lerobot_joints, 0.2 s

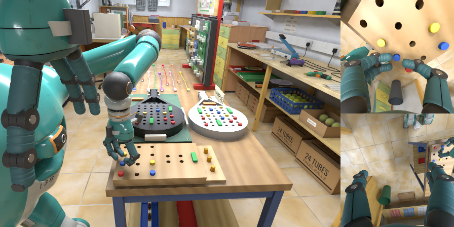R joints 21 139 41 98 -37 105 133, 353 -262 309, 0 0 -100, 0 100 0, 126, tips 0 -75 146, 12 74 147, -12 74 147. L joints 132 50 -87 128 -75 76 66, 338 29 30, 0 0 -100, 79 -61 -1, 18, tips 0 18 130, 12 -17 130, -12 -17 130. Torso joints 383. Base. Camera 485 -477 445, -2 90 -44, 100 4 4
{"right_j1.pos": 21.5, "right_j2.pos": 139.1, "right_j3.pos": 41.2, "right_j4.pos": 98.2, "right_j5.pos": -36.5, "right_j6.pos": 105.1, "right_j7.pos": 132.9, "right_grip.pos": 100, "right_thumb_x.pos": 0.0, "right_thumb_y.pos": -74.9, "right_thumb_z.pos": 145.6, "right_index_x.pos": 11.5, "right_index_y.pos": 73.6, "right_index_z.pos": 146.7, "right_middle_x.pos": -11.5, "right_middle_y.pos": 73.6, "right_middle_z.pos": 146.7, "left_j1.pos": 131.6, "left_j2.pos": 49.7, "left_j3.pos": -86.7, "left_j4.pos": 127.5, "left_j5.pos": -75.2, "left_j6.pos": 76.1, "left_j7.pos": 65.8, "left_grip.pos": 14, "left_thumb_x.pos": 0.0, "left_thumb_y.pos": 18.3, "left_thumb_z.pos": 129.5, "left_index_x.pos": 11.5, "left_index_y.pos": -17.3, "left_index_z.pos": 130.4, "left_middle_x.pos": -11.5, "left_middle_y.pos": -16.9, "left_middle_z.pos": 130.0, "t1.pos": 383.0, "forward.pos": 0.0, "left.pos": 0.0, "turn_left.pos": 0.0}

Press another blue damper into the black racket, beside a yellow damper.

{"right_j1.pos": 21.5, "right_j2.pos": 139.1, "right_j3.pos": 41.2, "right_j4.pos": 98.2, "right_j5.pos": -36.5, "right_j6.pos": 105.0, "right_j7.pos": 132.9, "right_grip.pos": 100, "right_thumb_x.pos": 0.0, "right_thumb_y.pos": -74.9, "right_thumb_z.pos": 145.6, "right_index_x.pos": 11.5, "right_index_y.pos": 73.6, "right_index_z.pos": 146.8, "right_middle_x.pos": -11.5, "right_middle_y.pos": 73.6, "right_middle_z.pos": 146.7, "left_j1.pos": 131.6, "left_j2.pos": 49.7, "left_j3.pos": -86.8, "left_j4.pos": 127.7, "left_j5.pos": -75.2, "left_j6.pos": 76.2, "left_j7.pos": 65.9, "left_grip.pos": 14, "left_thumb_x.pos": 0.0, "left_thumb_y.pos": 18.2, "left_thumb_z.pos": 129.5, "left_index_x.pos": 11.5, "left_index_y.pos": -17.0, "left_index_z.pos": 130.4, "left_middle_x.pos": -11.5, "left_middle_y.pos": -16.5, "left_middle_z.pos": 129.8, "t1.pos": 383.0, "forward.pos": 0.0, "left.pos": 0.0, "turn_left.pos": 0.0}
